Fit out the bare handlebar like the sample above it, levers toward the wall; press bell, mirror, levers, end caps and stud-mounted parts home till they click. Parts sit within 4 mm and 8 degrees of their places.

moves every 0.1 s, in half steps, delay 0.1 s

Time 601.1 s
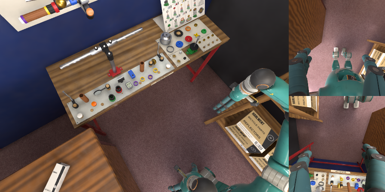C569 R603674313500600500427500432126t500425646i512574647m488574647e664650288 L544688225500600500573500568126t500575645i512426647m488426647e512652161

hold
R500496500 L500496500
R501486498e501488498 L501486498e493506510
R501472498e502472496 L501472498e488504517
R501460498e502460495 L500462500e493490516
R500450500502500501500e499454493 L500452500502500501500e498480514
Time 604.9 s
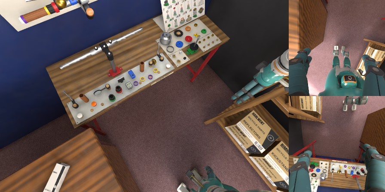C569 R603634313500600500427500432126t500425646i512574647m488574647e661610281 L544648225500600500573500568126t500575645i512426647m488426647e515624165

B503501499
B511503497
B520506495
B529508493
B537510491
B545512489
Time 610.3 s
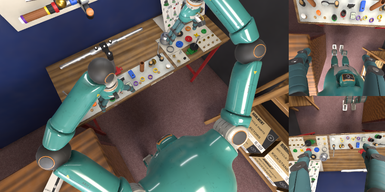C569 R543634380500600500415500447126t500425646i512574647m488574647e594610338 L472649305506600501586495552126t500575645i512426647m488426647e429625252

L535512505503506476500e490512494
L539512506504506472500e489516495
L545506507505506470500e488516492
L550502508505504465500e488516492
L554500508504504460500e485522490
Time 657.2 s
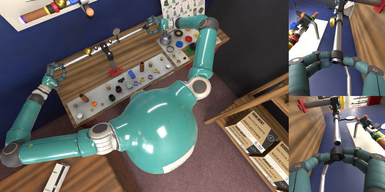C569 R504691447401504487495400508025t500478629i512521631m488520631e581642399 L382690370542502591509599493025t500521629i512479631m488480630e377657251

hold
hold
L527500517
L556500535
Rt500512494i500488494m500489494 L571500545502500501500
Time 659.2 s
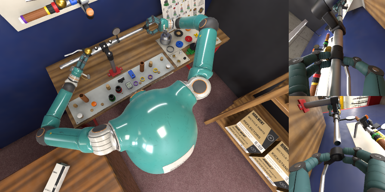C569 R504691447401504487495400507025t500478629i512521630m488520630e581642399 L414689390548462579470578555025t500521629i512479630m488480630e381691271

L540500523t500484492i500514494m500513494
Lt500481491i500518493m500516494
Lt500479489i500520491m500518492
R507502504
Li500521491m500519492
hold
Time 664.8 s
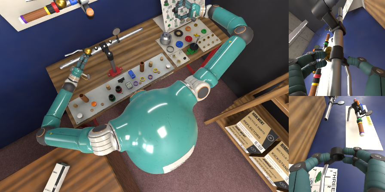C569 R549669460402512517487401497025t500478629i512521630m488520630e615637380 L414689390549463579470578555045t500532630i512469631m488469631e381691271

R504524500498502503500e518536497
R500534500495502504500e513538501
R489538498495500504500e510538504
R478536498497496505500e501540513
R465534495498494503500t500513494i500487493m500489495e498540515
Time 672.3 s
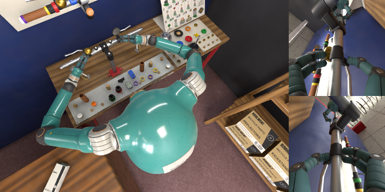C569 R461689420406473478535424446027t500476629i512520631m488520631e581700397 L414689390549463579470577555045t500532630i512469631m488469631e381691271

Rt500496499i500505500m500504499
Rt500491500i500509499m500510500
Rt500492501
Rt500496501
Rt500500501
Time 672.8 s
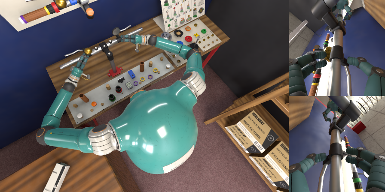C569 R461689419406473478535424446045t500467629i512529631m488529631e581700397 L414689390549463579470578555045t500532630i512469631m488469631e381691271

Rt500502500i500501500
R508502498492500495500t500496505i500506506m500506506
R520506494476500485500t500496505
R528508485468498475500
R528510475469496471500
R518514460486490470500
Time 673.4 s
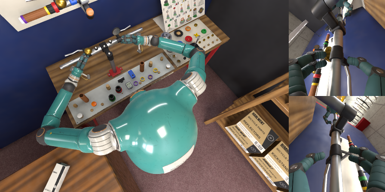C569 R465690418404480481527413458055t500464634i512536636m488536636e588695397 L414689390549463579470578555045t500532630i512469631m488469631e381691271

R499518442514484474500
R486520432532478475500t500499500
R483522430538476474500
R484520428539476475500
R484520428538476477500
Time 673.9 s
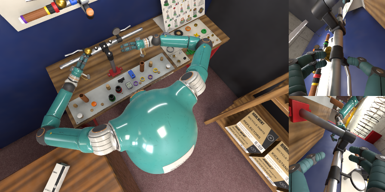C569 R465696402406508467510414449056t500463635i512536636m488536636e590678402 L414689390549463579470578555045t500532630i512469631m488469631e381691271

R484522428538474477500
R483522430539476475500
R482520427538476474500
R482520427538476474500
R482520427539476475500
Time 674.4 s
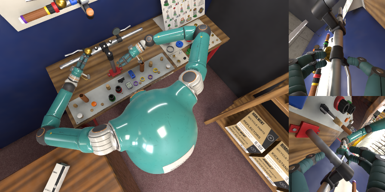C569 R460703382420542456508436424057t500463635i512536636m488536636e579658408 L414689390549463579470578555045t500532630i512469631m488469631e381691271

R482520427538476477500
R482520424538476477500
R482522424539476475500
R482520424539476475500
R482522427539476475500
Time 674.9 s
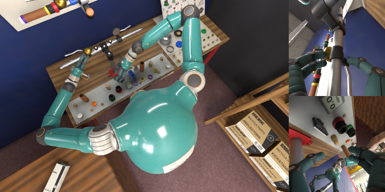C569 R456709362443572461517463408057t500463635i512536636m488536636e550629405 L414689390549463579470577555045t500532630i512469631m488469631e381691271

R482522427539478475500
R483522425539478475500e362414363
R484520428537478476500
R485520434533480478500
R491516451523486486500
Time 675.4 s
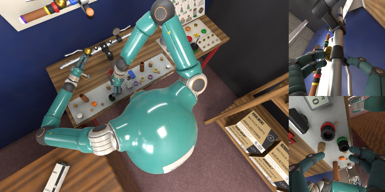C569 R452716343468593481532492406057t500463635i512536636m488536636e514604375 L414688390549463579470577556045t500532630i512469631m488469631e381691271

R496506476511494493500
hold
hold
hold
hold
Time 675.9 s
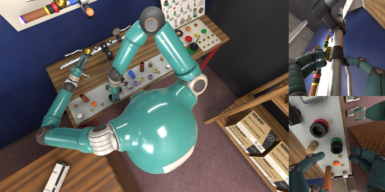C569 R451718336476597490538500407057t500463635i512536636m488536636e506603364 L414689390549463579470578555045t500532630i512469631m488469631e381691271

R494516498t500502498i500496494m500496494
R489532498t500512494i500488494m500488494
R489540498t500512495i500488495
R490538496i500489498m500490498
R492532497i500495500
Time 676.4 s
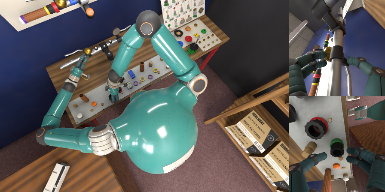C569 R449724336476597490538500407039t500471631i512528631m488528631e501606362 L414689390549463579470578555045t500532630i512469631m488469631e381691271

R493526496t500502500i500495500m500495500
R496516500t500506500i500501500m500500499
Rt500512497i500496498m500496498
Rt500518493i500491496m500491496
Rt500523487i500482491m500483492
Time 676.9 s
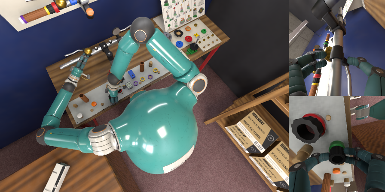C569 R447729336476597490538500407030t500477630i512524631m488524630e497609359 L414689390549463579470577555045t500532630i512469631m488469631e381691271

Rt500524485i500479489m500481490
Rm500481491
Rt500523486m500482491
Rt500522487i500480490m500482492
Rt500521488i500481491m500484493
hold
R501496503497500501500t500517490i500484492m500487494 L501500498498500499500t500502501i500497502m500497502
R502474515490504505500 L500504486485500490500t500506506i500494506m500494506
R502448534482508510500t500515492i500486494m500488496 L498508473469500482500m500495505
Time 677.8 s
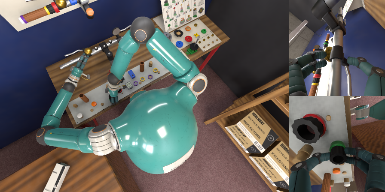C569 R448729336476597490538499407028t500479630i512525631m488524630e497609360 L414689390549463579470578555046t500532630i512469631m488469631e381691271

R505432555470514514500 L502510463461504483500t500504504
R507428571459520519500t500516491i500485493m500488495 L508514460461508490500
R512430581456522522500t500518490i500483492m500486494 L519518467474514512500
R519436583457522520500t500519489i500482491m500485493 L530518472490522534500
R533446587456522517500t500520488m500484493 L533520474497526543500
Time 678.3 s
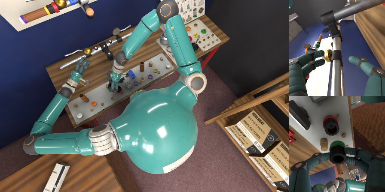C569 R449711350459585467526476406028t500479630i512525631m488524631e527617394 L416693381551485584477592531057t500537635i512463637m488464636e377678261

R547456591457522515500 L533520474497528543500
R561470591461520513500m500485493 L535520475496528544500
R570480587462518511500 L535518475496528544500
R578492582464516508500 L534518472496528544500
R579500576468516506500 L536520473497528543500
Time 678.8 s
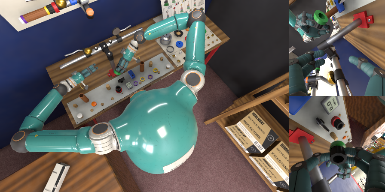C569 R462700374441562448513444418028t500479630i512525631m488524631e568642408 L426699373571513569450578537057t500537635i512463637m488464636e375663264

R582504573471516505500 L535520475497526543500
R582506573472514503500 L537520476497526543500
R578504575472514503500t500516491i500484493m500488495 L537518476496528544500
R575502580472516506500t500514492i500486494m500489496 L538518474496528544500
R570498584471518508500 L538520474496526544500
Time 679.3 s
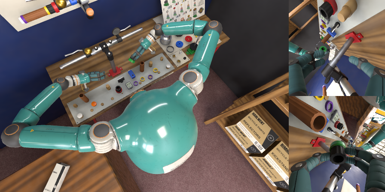C569 R484700394430543443506424435028t500479630i512525631m488524631e591651402 L436705366574545549433555550057t500537635i512463637m488464636e376651269

R563494587470518510500 L539520475497526543500e513442539
R557490593471520512500 L539520475497528543500
R549486598471522512500t500515491i500485493e498516503 L539520475496528544500
R540480598473522513500t500517490i500484492m500487494 L539518475496526544500
R531476600474524514500t500519489i500483491m500486494 L539520475496526544500
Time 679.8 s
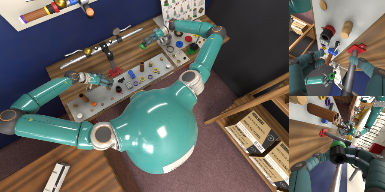C569 R501698419417521448504409458028t500479630i512525631m488524631e597656400 L446711358559575530431529566057t500537635i512463637m488464636e380636280

R528476601473524516500i500482491m500485494 L540520474496528544500
R528476598473524516500 L542520475496528544500
R522478585477520514500 L538518477496524540500
R517484567482516510500 L532516480497520534500
R508490536490510505500 L517510487499512521500
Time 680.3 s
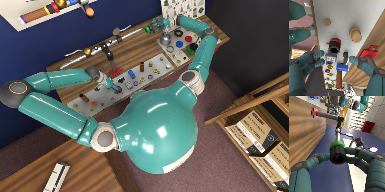C569 R509691446406498465510403479028t500479630i512525631m488524631e591664403 L456717351530594516443505582057t500537635i512463637m488464636e394618300

Rt500518490i500483492m500486495 Le519486515
Rt500514492i500486493m500490496
R498500499
hold
hold
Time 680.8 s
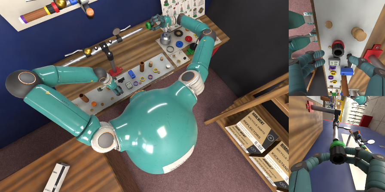C569 R510689451405494469512402483028t500479630i512525631m488524631e590666404 L458718349522597514447500585057t500537635i512463637m488464636e400614305

hold
L499516502t500498498i500505495m500504495
L500532504t500488494i500512494m500512494
L502540504i500512495
L504538505t500491496i500510497m500510498
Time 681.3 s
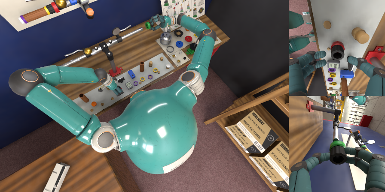C569 R510689451405494469512402483028t500479630i512525631m488524631e590666404 L458723349522597514447500585044t500531632i512470632m488471632e400615307

L506532506i500506499
L505526503t500498500i500506500m500505500
L504514500t500495500i500504500m500499500
Lt500490498i500503498m500503498
L500502500t500483494i500509495m500509496
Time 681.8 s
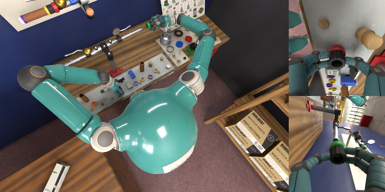C569 R510689451405494469512402483028t500479630i512525631m488524631e590666404 L459729350522597514447500585030t500525630i512478631m488477631e402620313

Lt500478488i500516491m500516492
Lt500478487i500520490m500518491
Lm500517492
Lt500479488i500520490
Li500519490m500516492
Lt500480489m500516493
hold
L497498498499498497500i500519491
L485478493498496492500m500515493
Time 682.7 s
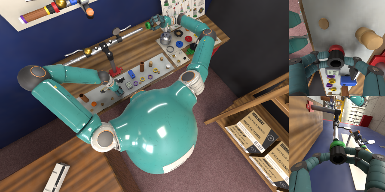C569 R510689451405494469512402483028t500479630i512525631m488524631e590666404 L459729350522597514447500585028t500522629i512476631m488477630e402620313

L471458486499494483500t500482490i500517492m500514494
L456452479498490473500t500486492i500514493m500511495
L446456473495486466500t500486493m500510496
L441458474496486465500t500485492i500515493m500512495
L438460475496486465500t500483491i500516492m500513494
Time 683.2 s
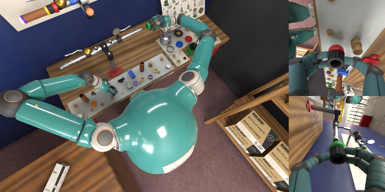C569 R510689451405494469512402483028t500479630i512525631m488524631e590666404 L449718346542590514440515579028t500522629i512476631m488477630e387624291

L436464478496482465500t500481490i500518491m500515494
L434470484497480467500
L430474491497478467500
L427478496496476469500t500482490m500514494
L423482501497474472500
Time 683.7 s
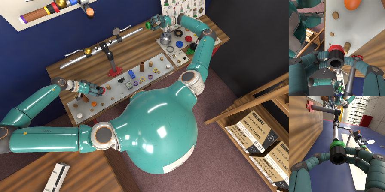C569 R510689451405494469512402483028t500479630i512525631m488524631e590666404 L431709342565573522435537566028t500522630i512476631m488477631e379635263

L423486506497472475500
L423488510497472475500
L423488513495472473500e499508490
L425488514495474471500e498506503
L429486514495476471500
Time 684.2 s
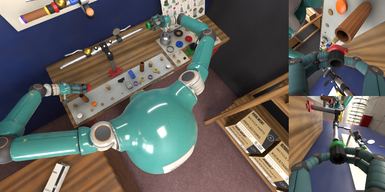C569 R510689451405494469512402483028t500479630i512525631m488524631e590666404 L410705344573556538432557547028t500522630i512476631m488477631e379640255

L431486516496476469500
L434482518497478467500
L437482517497480467500
L442480517497480467500
L443480519498482466500
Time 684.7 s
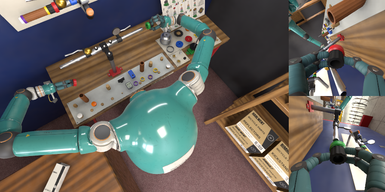C569 R510689451405494469512402483028t500479630i512525631m488524631e590666403 L392700349578535552445577531028t500522630i512476631m488477631e377644259

L445478520498482466500
L446478518498482466500
L448478519498482466500
L448478519496482465500
L448478519498482466500
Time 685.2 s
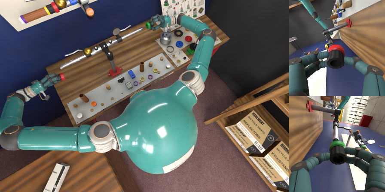C569 R510689451405494469512402483028t500479630i512525631m488524631e590666403 L377693355575511565468592521028t500522630i512476631m488477631e376651265

L450480518500484467500
L457482515499486471500
L473488509499490483500
hold
Lt500483490i500517491m500513495
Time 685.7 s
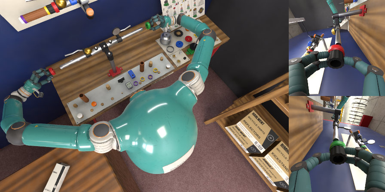C569 R510689451405494469512402483028t500479630i512525631m488524631e590666403 L366688359568495573489598518028t500522630i512476631m488477631e375657270

L501500498500500500500
hold
hold
R486502491501500498500 L514504511500502500500
R474504486501498498500 L525506520
R470504484 L530506524500502500500e500494512
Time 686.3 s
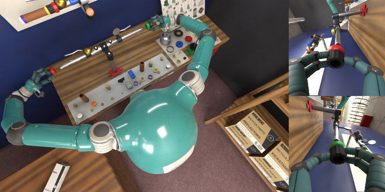C569 R508690449405495469511402482028t500479630i512525631m488524631e590665403 L368689360568494573489598518028t500522630i512476631m488477631e375657270

R472504485501498498500 L527506522499502502500
R476502485 L524504518
R481500485 L522502514
R479500484 L522500514
R476498485 L525500516
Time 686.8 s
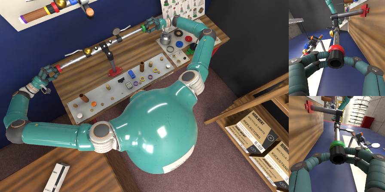C569 R501691445405496468511402482028t500479630i512525631m488524631e590665404 L375690365569495572489598517028t500522630i512476631m488477631e375656272

R483500489 L517500511
R495500497
R500500500
hold
R497500498 L502500501
R483500489m500490497 L517500511
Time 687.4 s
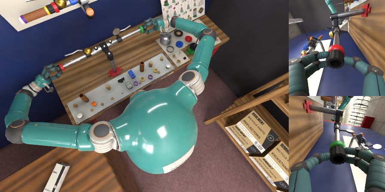C569 R498691444405496468511402482028t500479630i512525631m488524631e590665404 L378690367569495572489598517028t500522630i512476631m488477631e375655272

R468500480 L532500520
R458500473e493492503 L549498531
R458500473 L550498534t500481489i500519490m500514494
R463500476 L539500525
R470500481 L527500517
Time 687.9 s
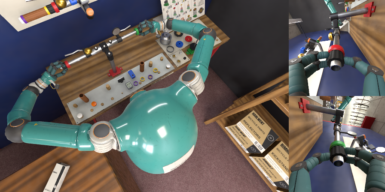C569 R490691438405496468511402482028t500479630i512525631m488524631e589664404 L387690372569495572488598517028t500522629i512475631m488477631e376654273

R485500490 L515500510
R497500498
R500500500
hold
hold
hold
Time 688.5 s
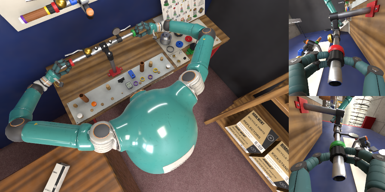C569 R486691436405496468511402482028t500479630i512525631m488524631e588664404 L391690375569495572489598517028t500521629i512475631m488477631e376654273

R502500501t500508496i500493497m500495499 L498500499t500490495i500510496m500507498
R503500502t500499500i500499500m500499500 Lt500501500i500501500m500501500
Rt500498500i500502500m500501500 L498500499t500502500i500499500m500499500
Rt500497500i500503500m500503500 Lt500503500i500497500m500497500
Rt500497500i500505500m500504500 Lt500503500i500495500m500496500
Rt500491501i500508501m500508500 Lt500508501i500492501m500492499
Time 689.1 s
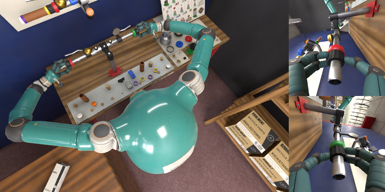C569 R486691436405496468511402482032t500476630i512526631m488525631e588664404 L390690375569495572488598517032t500524630i512475631m488476631e376654273

Rt500491500i500505499m500506499 Lt500508501i500495500
Rm500504499 Lt500507500
Rt500497499 Lt500503499i500499499m500498500
R502500497t500497502i500504504m500504504
R522504483502498497500
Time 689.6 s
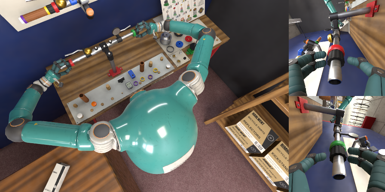C569 R486691436405496468511402482048t500467630i512532630m488532631e588664404 L390690375569495572489598517047t500533630i512468631m488468630e376654273

R541508469505498489500i500503504
R544512464511496476500t500499501
R536512466518492464500
R528512468521490456500
R528514468522490455500t500499501
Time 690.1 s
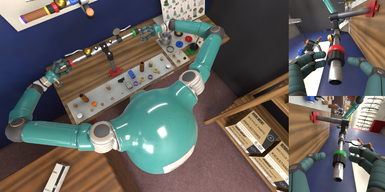C569 R495693429407514465495403474054t500465633i512536635m488536635e597656400 L390690375569495572488598517048t500533629i512468631m488468631e376654273

R529516466521492456500
R528518463522492457500
R527520461522490457500
R526522459522490457500
R527526458522490457500
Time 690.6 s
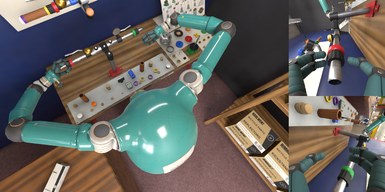C569 R503699419425556466461420454055t500464634i512536635m488536635e603644394 L390690375569495572489598517048t500533629i512468631m488468631e376654273

R528528456523490456500
R527532453525490457500
R528536452524490458500
R528538452524490458500
R529542450524490458500e478490512
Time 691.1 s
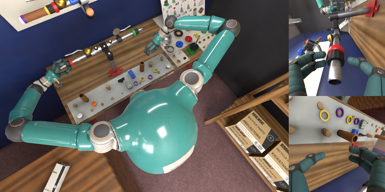C569 R511708406456587476440452435055t500464634i512536635m488536635e603639392 L390690375569495572489598517048t500533629i512468631m488468631e376654273

R533550448526488459500e470490517
R534552446526488459500
R530546453522490465500
R524538463520492472500
R514524478510496485500
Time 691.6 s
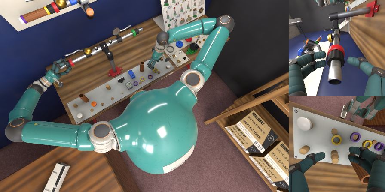C569 R520721393493600495438492422055t500464634i512536635m488536635e595637397 L390690375569495572489598517048t500533629i512468631m488468631e376654273

R504508493503498495500
hold
R500500500
hold
hold
R499518497498500499500t500509496i500491496m500491496
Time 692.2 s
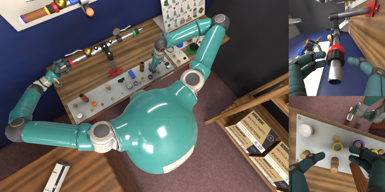C569 R522724390500600501439500421055t500464634i512536635m488536635e592638400 L390690375569495572488598517048t500533629i512468631m488468631e376654273

R499536497t500512496i500488496m500487496
R498542499i500488496
R500540500i500492498
R501536498499502502500i500494499m500494499
R501528498t500505500i500500499m500499500
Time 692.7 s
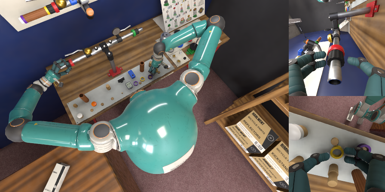C569 R522733390500600500439500421031t500475630i512523631m488524631e589642402 L390690375569495572489598517048t500533629i512468631m488468631e376654273

R500516500500500500500t500509498i500498499m500497499
Rt500517493i500492496m500492496
Rt500522488i500484492m500485492
Rt500522487i500482491m500482491
Rt500521488i500483492
Rt500520489i500484492m500483492
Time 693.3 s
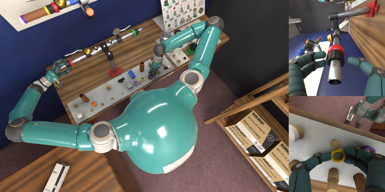C569 R522735390500600500439500421025t500480629i512522630m488523630e588644403 L390690375569495572489598517048t500533629i512468631m488468631e376654273

Rt500519490i500484493m500484493
Rt500518490i500485493m500485493
R498504499
Rt500517491i500486494
R499498502499500502500m500486494 L502500497t500502503i500497504m500497504
R499474509493502507500 L511504476500504504500t500503503e500486486
R499448523486504515500 L525508457498508511500m500497504
R500432538478506527500t500515492i500487494 L549508464498514522500
R498430551475510536500m500487494 L569508485496522536500
